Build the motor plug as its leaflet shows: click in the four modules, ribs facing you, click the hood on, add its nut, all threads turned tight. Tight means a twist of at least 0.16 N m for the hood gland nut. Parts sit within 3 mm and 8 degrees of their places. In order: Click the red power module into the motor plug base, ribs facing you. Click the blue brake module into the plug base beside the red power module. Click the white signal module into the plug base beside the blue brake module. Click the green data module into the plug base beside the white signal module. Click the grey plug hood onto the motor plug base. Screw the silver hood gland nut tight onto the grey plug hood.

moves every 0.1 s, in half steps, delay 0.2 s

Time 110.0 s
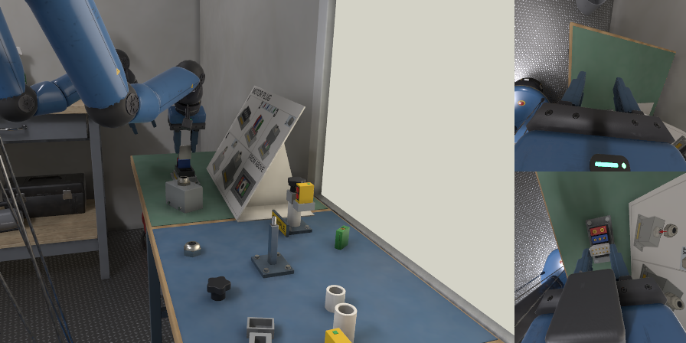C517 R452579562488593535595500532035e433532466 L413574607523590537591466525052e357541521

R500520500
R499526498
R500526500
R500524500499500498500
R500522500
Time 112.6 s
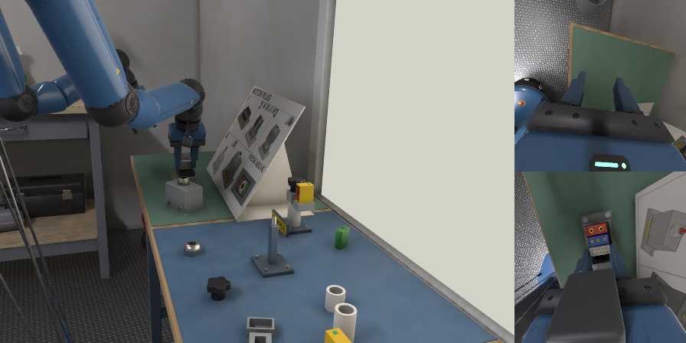C517 R452591562488593535595500532038e433532466 L413574607523590537591466525052e357541521

hold
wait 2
R499490498
R501478497500502500500
R507458492501508497500
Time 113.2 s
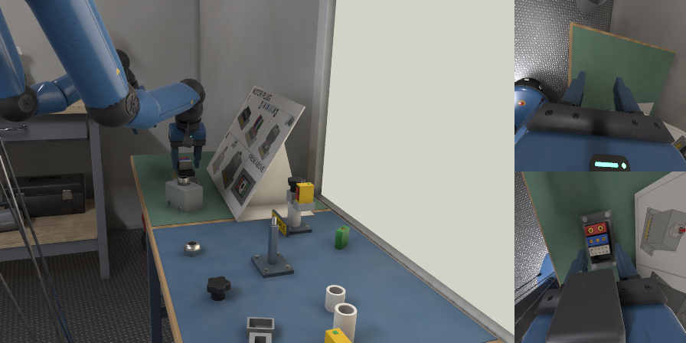C517 R452590562489593535595500532052e433532466 L413574607523590537591466525052e358541521

R514440482502514495500
R523428464503522492500
R533420449505532491500
R545424432506542490500
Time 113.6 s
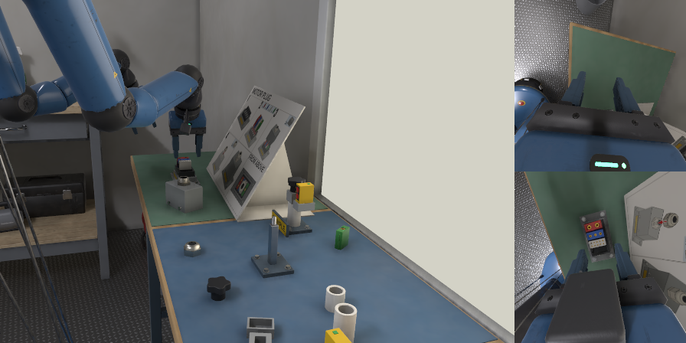C517 R454580559494593536597497524052e432533463 L413574607523590536591466525052e357541521

R553434417507550492504
R558450405506554499500
R562464399504556505500
R565476395504560509500
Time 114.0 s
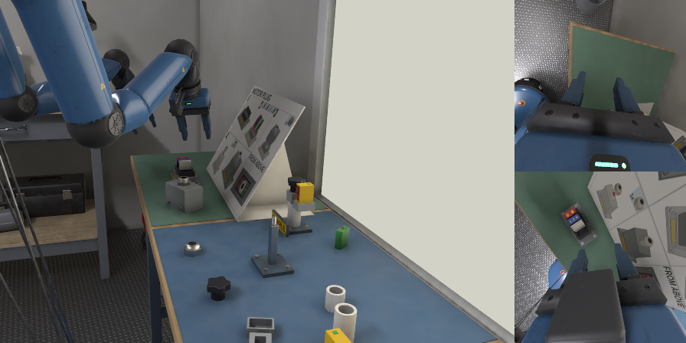C517 R464564543512591540599491491052e429538452 L413574607523590536591466525052e357541521

R564486393504562513500
R565494391505564515500
R567498390507566514500
R570500393507568514500
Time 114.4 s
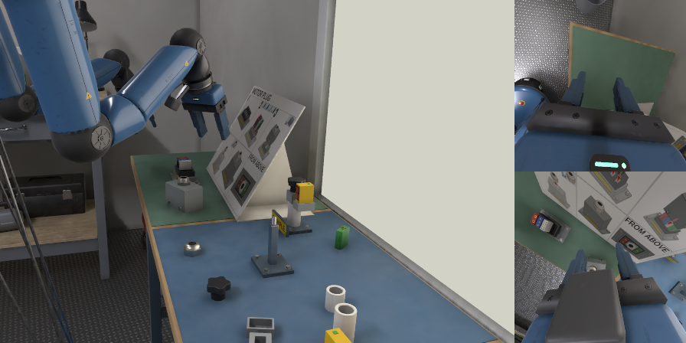C517 R478559519522591536585500448056e428542439 L413574607523590536591466525052e358541521

R575500397509570514500
R580502403510568511500
R585502405510568511500
R592502411512568510500
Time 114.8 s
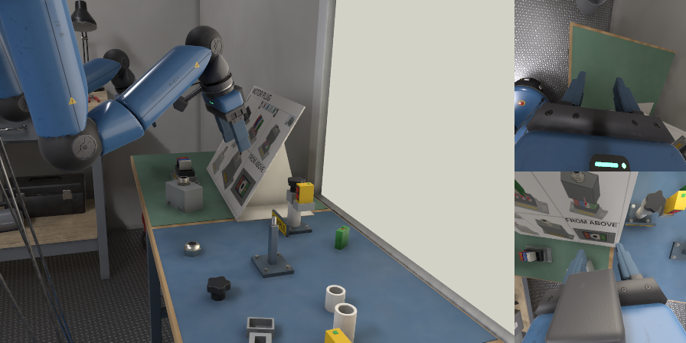C517 R494558496529591529548512413056e426543431 L413574607523590537591466525052e357541521

R600502418512566507500
R605506427513562505500
R605512433512560503500
R606524440512556503500
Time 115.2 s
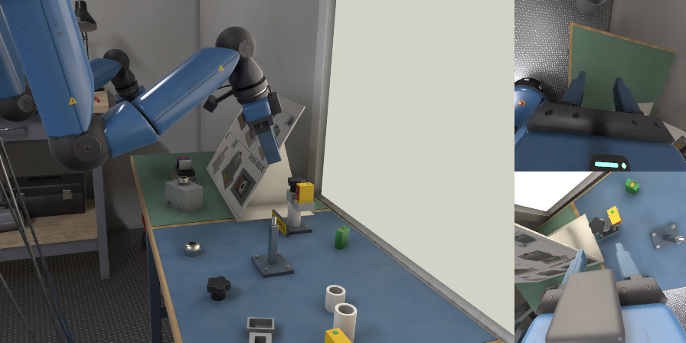C517 R514559478535591521500523403056e431543430 L413574607523590537591466525052e357541521

R601538447513550500500
R585554454513544500500
R568566462512538501500
R548564475509528500500
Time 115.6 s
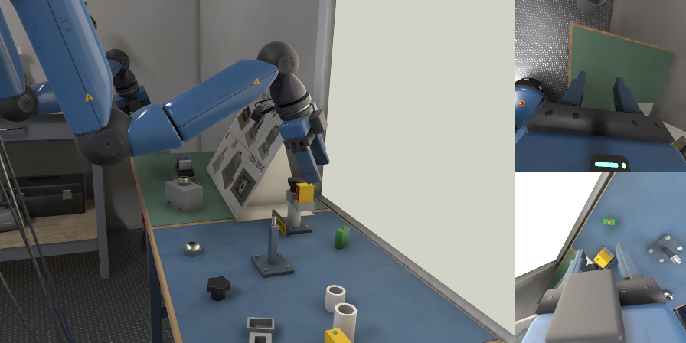C517 R536565465541590515461532413056e441541431 L413574607523590537591466525052e357541521

R531554485509520500500
R516538492506512499500
R507522497502506499500
R502510499
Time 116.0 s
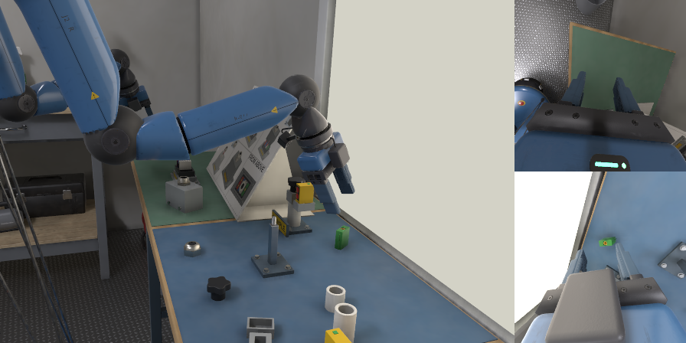C517 R545578460542589514445537425056e445540430 L413574607523590537591466525052e357541521

hold
hold
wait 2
R503508501495498513500
R507518501491496527500
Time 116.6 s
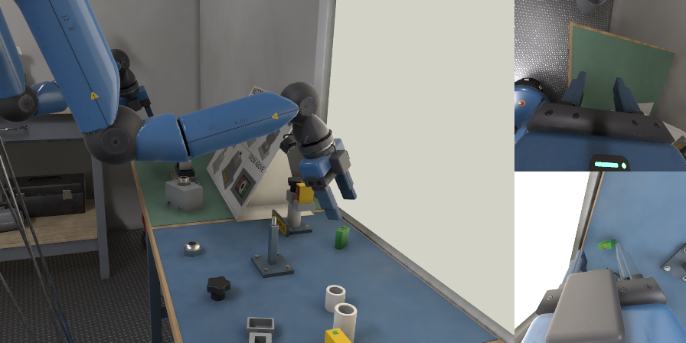C517 R546580460543589513444538426056e445540430 L413574607523590537591466525052e357541521

R512528503486496540500
R513538505483494548500
R511542504485494543500
R506548504489496532500
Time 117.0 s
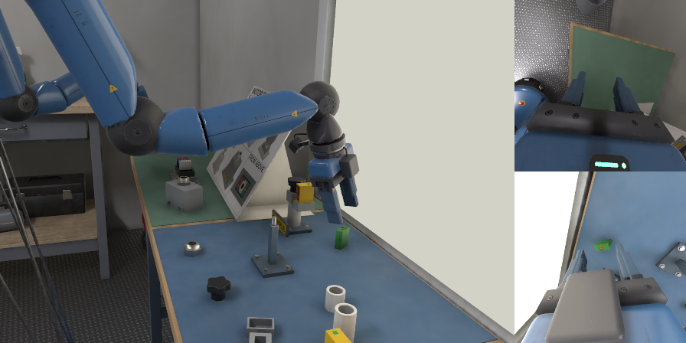C517 R547584460525596508440522423056e456535434 L413574607523590537591466525052e357541521

R501546502494498519500
R497534499499498507460
R497520499501500502460
R499508498500500500460
